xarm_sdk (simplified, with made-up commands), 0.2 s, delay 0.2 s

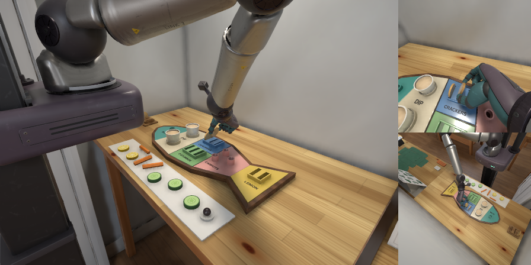R 490 51 84, 0 57 -82, 100 0 0, 20, tips 15 22 124, 15 70 125, 6 45 64, -10 43 57, -22 41 51. Base. Camera -48 -497 413, 58 70 -40, 76 -65 -2
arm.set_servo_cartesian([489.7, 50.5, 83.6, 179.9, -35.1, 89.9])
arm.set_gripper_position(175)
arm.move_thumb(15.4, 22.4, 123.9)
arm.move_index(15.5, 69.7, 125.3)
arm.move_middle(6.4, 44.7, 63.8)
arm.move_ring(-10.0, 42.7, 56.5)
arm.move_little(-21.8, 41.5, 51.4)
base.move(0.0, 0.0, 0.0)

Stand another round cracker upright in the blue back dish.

arm.set_servo_cartesian([489.9, 51.7, 71.0, 179.5, -35.4, 90.7])
arm.set_gripper_position(42)
arm.move_thumb(15.3, 28.5, 122.7)
arm.move_index(16.2, 63.2, 124.1)
arm.move_middle(6.5, 44.7, 63.8)
arm.move_ring(-10.3, 42.1, 56.6)
arm.move_little(-21.4, 41.5, 51.3)
base.move(0.1, 0.0, 0.0)
